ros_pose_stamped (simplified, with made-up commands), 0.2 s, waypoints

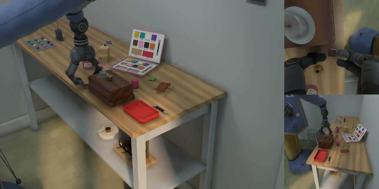R 577 -182 28, 0 1 -100, -99 14 0, 29, tips 0 -26 159, 15 25 161, -15 25 160. Base. Camera 12 -1457 717, 49 72 -49, 82 -58 -3
pose: {position: {x: 0.5772, y: -0.1824, z: 0.0284}, orientation: {x: -0.657, y: 0.754, z: 0.003, w: 0.005}}
gripper: {position: 0.0286}
thumb: {thumb_x: 0.0000, thumb_y: -0.0261, thumb_z: 0.1589}
index: {index_x: 0.0152, index_y: 0.0250, index_z: 0.1605}
middle: {middle_x: -0.0152, middle_y: 0.0251, middle_z: 0.1605}
base: {forward: 0.0000, left: 0.0000, turn_left: 0.000}

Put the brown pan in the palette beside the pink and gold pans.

pose: {position: {x: 0.5761, y: -0.1826, z: 0.0222}, orientation: {x: -0.657, y: 0.754, z: 0.004, w: 0.005}}
gripper: {position: 0.0288}
thumb: {thumb_x: 0.0000, thumb_y: -0.0259, thumb_z: 0.1589}
index: {index_x: 0.0152, index_y: 0.0251, index_z: 0.1604}
middle: {middle_x: -0.0152, middle_y: 0.0251, middle_z: 0.1604}
